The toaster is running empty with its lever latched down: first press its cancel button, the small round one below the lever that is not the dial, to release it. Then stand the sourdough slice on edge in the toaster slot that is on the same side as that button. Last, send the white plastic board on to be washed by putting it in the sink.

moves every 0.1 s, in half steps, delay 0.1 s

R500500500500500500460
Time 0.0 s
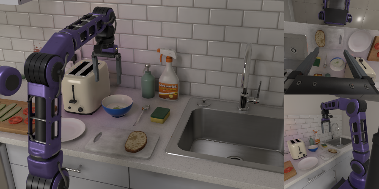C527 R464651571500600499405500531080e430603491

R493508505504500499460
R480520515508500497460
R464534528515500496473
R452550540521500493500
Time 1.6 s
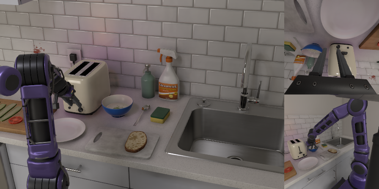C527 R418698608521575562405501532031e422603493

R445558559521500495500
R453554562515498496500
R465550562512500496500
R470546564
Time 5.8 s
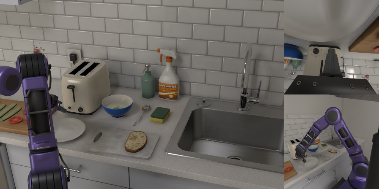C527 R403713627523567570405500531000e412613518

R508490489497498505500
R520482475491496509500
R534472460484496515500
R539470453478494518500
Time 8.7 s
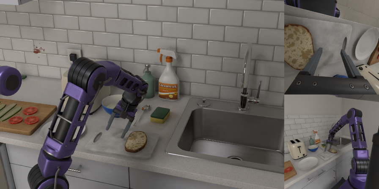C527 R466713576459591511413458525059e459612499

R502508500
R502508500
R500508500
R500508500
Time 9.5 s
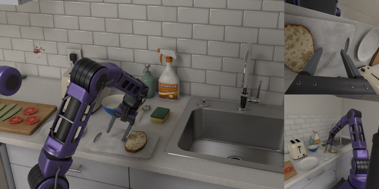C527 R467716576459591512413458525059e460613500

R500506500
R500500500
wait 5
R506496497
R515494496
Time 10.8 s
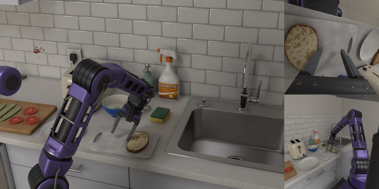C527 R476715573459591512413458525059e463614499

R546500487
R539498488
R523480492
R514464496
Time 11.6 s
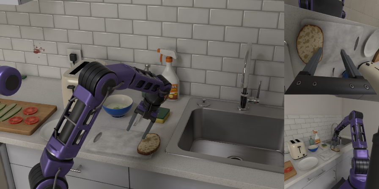C527 R492709569459591512413458525059e469617498

R581506477
R558508483
R531506489
R512502496
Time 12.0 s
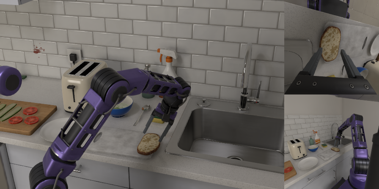C527 R507710565459591512413458525059e476621498

hold
hold
R492518501
R486534500
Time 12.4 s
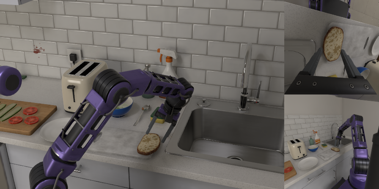C527 R508711564459591512413458525059e476621498

R488538500
R494530501
R492520503
R488510504
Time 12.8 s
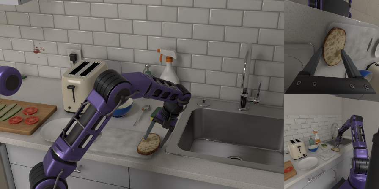C527 R505718565459591511413458525059e477622499

R485502504
R485500504
R488500504
R492500501
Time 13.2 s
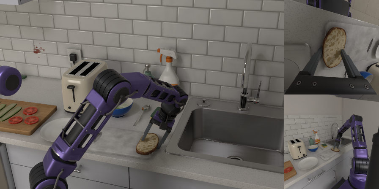C527 R502719566459591512413458525059e475621499

R498500500
R500498500
R494494501
R486486504
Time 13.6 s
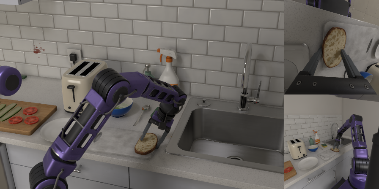C527 R502718566459591512413458525059e475621499

R483482505
R485480504
R485478504
R481474507
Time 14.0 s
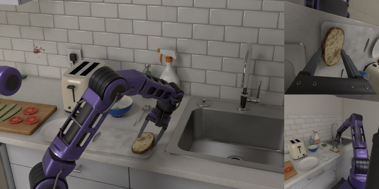C527 R498714567460591512413458525059e472619498

R475470508
R471468507
R471470507
R471470509
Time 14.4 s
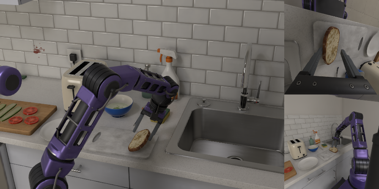C527 R493708568460591512413458525059e467615498

R471470509
R473474508
R475484506
R477496506502500500500
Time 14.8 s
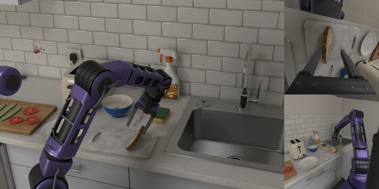C527 R487702570460591512413458525059e462613497

R481508507514506498500
R489516506525512494478
R500514500533516491500e468478454
R510512496533516491462
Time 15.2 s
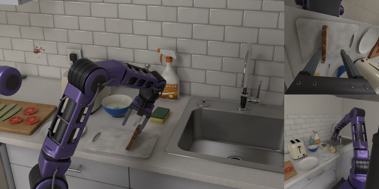C527 R484705571465589529413458524039e457609491

R515510494533516491500
R514508496531514491500
R510504496519510493500
hold
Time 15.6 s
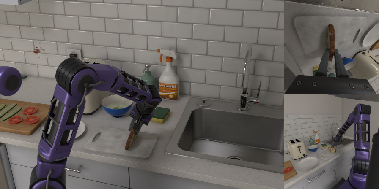C527 R487706570474583549413458524016e451606485

hold
R500500500500500500492
hold
R500500500500500500497
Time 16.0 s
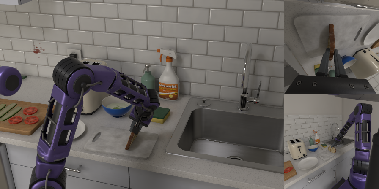C527 R487706570474583550413458524007e451606485

hold
R500500500498500500505
R498492500497500494500
R496484501498502486500
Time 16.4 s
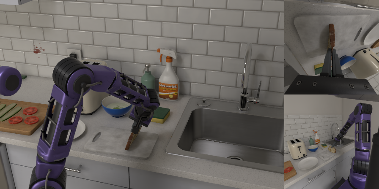C527 R487706570474583549413458525005e450606485

R492476501497502478500
R492474503496504474500
R490470504496504474500
R490470502496504474500
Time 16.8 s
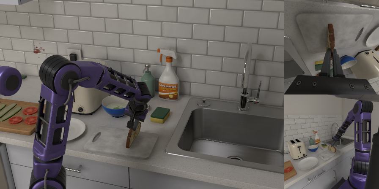C527 R485700570492588547407476528005e437603484

R492470501494504475500
R492470501494504475500
R492474501496502476500
R492478503497502480500
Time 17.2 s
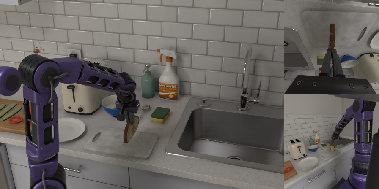C527 R483694571509589544405495531005e424601481

R498486502498502488500
hold
hold
hold
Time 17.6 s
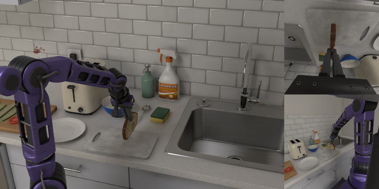C527 R483692571514589543405500531005e422601481

hold
hold
hold
hold
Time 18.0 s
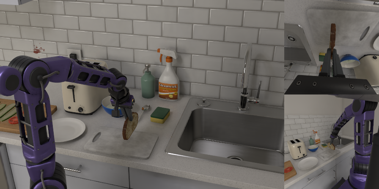C527 R483692571514589544405500531005e422601481

hold
hold
hold
hold
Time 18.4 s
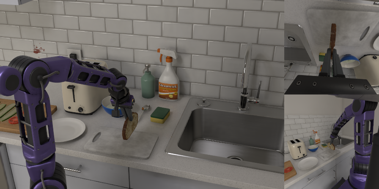C527 R483692571514589544405500531005e422601481

hold
R491488509
R483474523502500500500
R474456539504500497500
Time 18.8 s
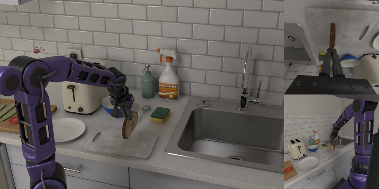C527 R481690573514589544405500531005e421601481

R467444550506500497500
R459432559506500497500
R456426566508500499500
R452422570508500499500
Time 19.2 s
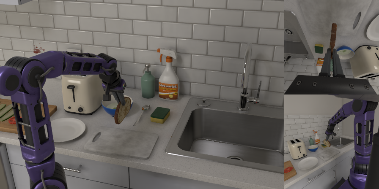C527 R473676585516586548405500532005e419601481

R452422570508500497500
R452424570508500497500
R449430573508498499500
R448436579508498499500
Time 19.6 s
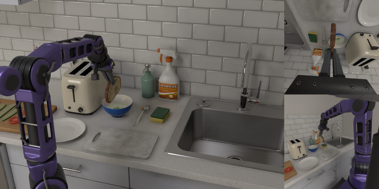C527 R462660601517583552405500532005e424602483

R444444584510500496500
R444456584510500496500
R444466582508500499500
R444476584508500499500
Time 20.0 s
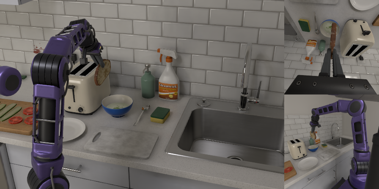C527 R449649621519580557405500532005e437604494

R442484584508500497500
R442492584508500497500
R442498584508500499500
R442502584506500499500
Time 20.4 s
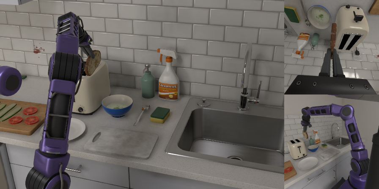C527 R438648636520577560405500532005e440610512

R442502584506498497500
R443502586508498497500
R444502584508500499500
R447502577508500499500
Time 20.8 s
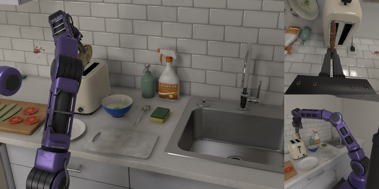C527 R424648657521574564405500531005e435621531

R454502568
R463500550506500497500
R475502534
R488498516
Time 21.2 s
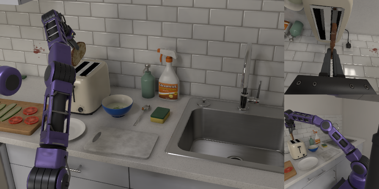C527 R417649666522572565405500531005e425632543

hold
hold
hold
hold
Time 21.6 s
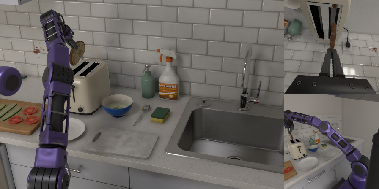C527 R417649666522572566405500531005e424633544

R502514500
R504532497e527488492
R504546497494500503500
R502550500490500504500
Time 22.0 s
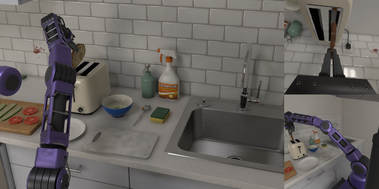C527 R418656666521574564405500532005e428632543

R500554500486500504500
R500554500485500504500
R500556500485500506500
R500554500485500506500
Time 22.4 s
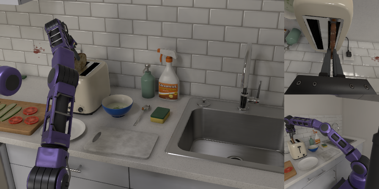C527 R418668666519581556405500532005e428636547

R502546498486500504500
R498538500490498504522
R500522500494500501500
hold
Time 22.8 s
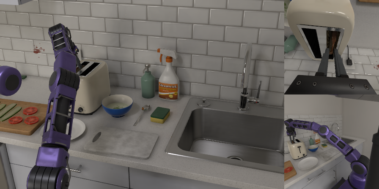C527 R418674666517585551405500531027e428641550

hold
hold
hold
R496482490
R495464481
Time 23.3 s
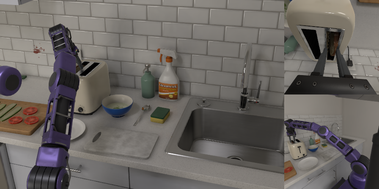C527 R418673666517585550405501532027e427640550

R494450460498498498500
R499452443495498497500
R512472419491498491500
R523500401486496488500
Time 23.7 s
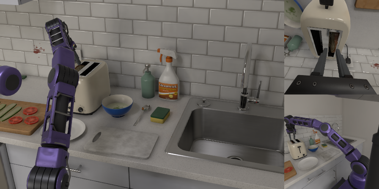C527 R418664654519586548405505530027e431629541

R528516394484494486500e540434421
R530520392483494484500e530444422
R532524396481494485500e518450424
R534526397481494485500e507456428
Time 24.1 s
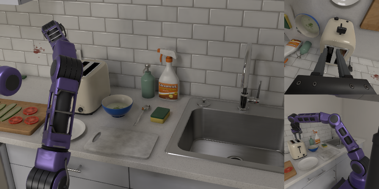C527 R423668634526588540405517525027e437616523

R541532402481494483500e504462433
R550540409479494483473
R563550425479494483500
R574558442479494481500
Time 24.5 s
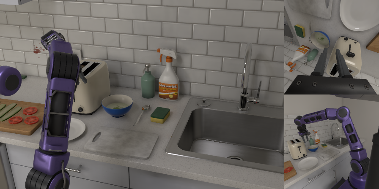C527 R435677612537588529407533516006e438609510

R579562459479494481500
R583566475481494483500
R585568485483494484500
R585568489483494484500
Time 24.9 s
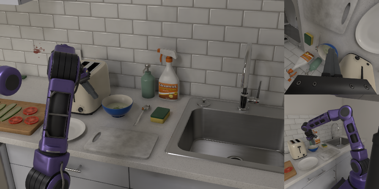C527 R450689606546586520411545508000e441610511

R584568491483494482500
R584568491483494482500e536528535
R580564491483494484500
R576558492486496486500
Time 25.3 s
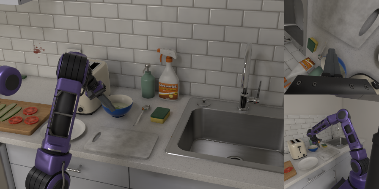C527 R471705604557582511418557496000e448616518

R556544493490496489500
R538530496493496493500
R518514497
R504504499500500498500
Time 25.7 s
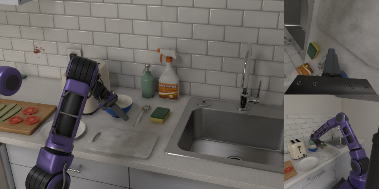C527 R479712603561579507421561490000e451619522

hold
hold
R500516500
R500532498
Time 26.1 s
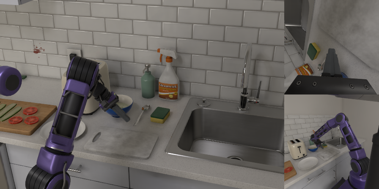C527 R480713603561579507422562491000e451619522

R499540494
R496534488
R492522477
R488508463
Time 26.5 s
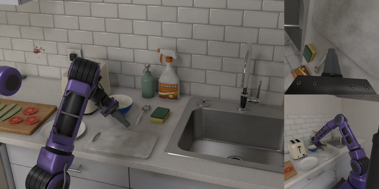C527 R479721600561579507422562491000e451620523

R485500454
R484500450
R484500448e491478469
R484500450
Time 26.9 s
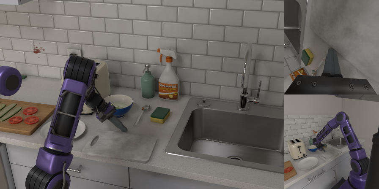C527 R475720590561579508422562491000e448615517

R485500458
R487498470
R493486483
R497470492
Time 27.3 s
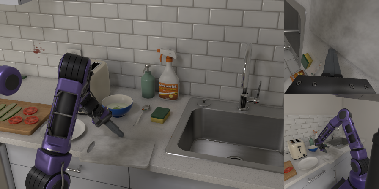C527 R473719583561579508422562491000e446611512

R491452491499500496500
R477442483500502490500
R452452465501502482500
R431470450502502473500
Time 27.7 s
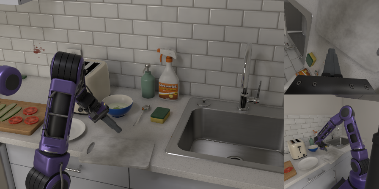C527 R468709578567574508426567492000e438607505

R420482442501502467500
R420488442503504467540
R420494442503504465540
R420500442502504463540
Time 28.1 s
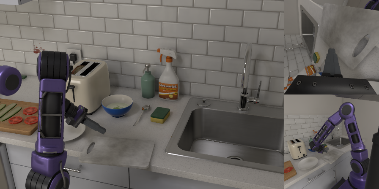C527 R453706567581558508442581495007e430607508

R420504444500504464535e472536581
R422508443501504465500e464548591
R427510447503504465500e445552586
R434510452503504467500e421548567
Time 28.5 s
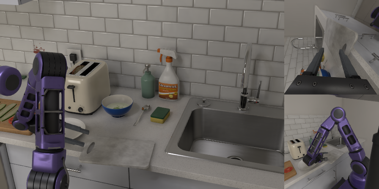C527 R436707555593535508465594497050e421616525

R448508464500502476500e423534538
R464504475499502484500e440520518
R484502486501502492500e467510507
hold
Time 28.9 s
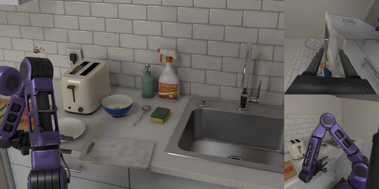C527 R426708548598519507481598499050e408621530

hold
hold
R502518502e488508504
R507538503e476518514
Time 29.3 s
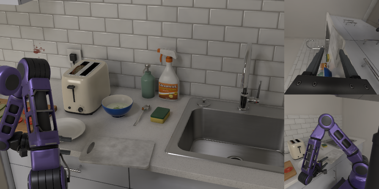C527 R426709548598519507481598499050e407622531

R513556506e476532530
R519564507e486540543
R531550505
R545528503
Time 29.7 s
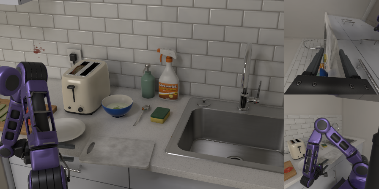C527 R431721549598518506482598499050e404629538

R553512504
R553504504
R547500503
R539500502
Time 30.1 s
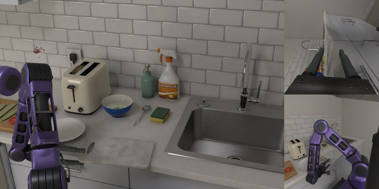C527 R442723550598519506481598499050e409628538

R520500501
R506500499
hold
R500500500500500500460
